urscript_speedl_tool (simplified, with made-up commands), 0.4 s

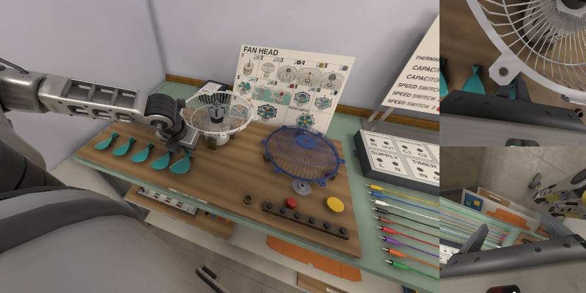R 398 219 -133, 0 100 0, -96 0 -29, 110. L -102 406 365, 12 94 32, 93 0 -36, 10. Base. Head 32 47. Camera 477, 0 73 68, 100 0 0

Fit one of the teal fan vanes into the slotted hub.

right: speedl(in_tool([0.000, 0.000, 0.000, 0.00, 0.00, 0.00]), a=5)
right: rq_move(0)
left: speedl(in_tool([0.007, 0.000, -0.175, -0.01, -0.01, 0.00]), a=5)
left: rq_move(254)
set_base([0.000, 0.000, 0.000])
set_head([0.00, 0.00])
